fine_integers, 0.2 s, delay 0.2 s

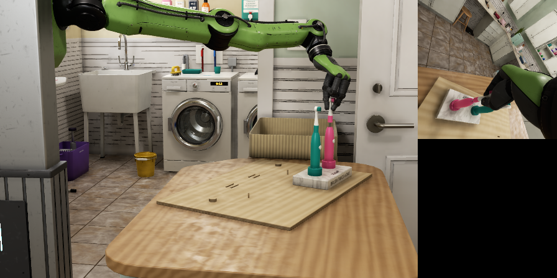R 207 -792 1070, -20 18 -96, -68 -73 0, 0, tips 15 36 124, 16 55 125, 6 44 72, -10 41 60. Base. Camera -1432 -641 1292, 98 11 -19, 11 -99 -1
20674,-79180,106997,-28064,11068,3850,0,1537,3613,12432,1619,5476,12545,568,4372,7215,-983,4127,5996,0,0,0

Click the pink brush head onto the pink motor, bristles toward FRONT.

20619,-79235,106034,-28208,11012,3932,0,1577,4035,12272,1694,5106,12489,566,4377,7233,-980,4129,5988,5,0,1
